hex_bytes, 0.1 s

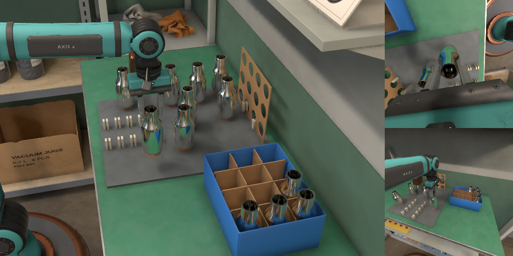R -115 723 1065, 0 100 0, -97 0 -26, 39. Base. Camera 937, 0 59 81, 100 0 0

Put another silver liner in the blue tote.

8297D46E9800800800BA9800800800
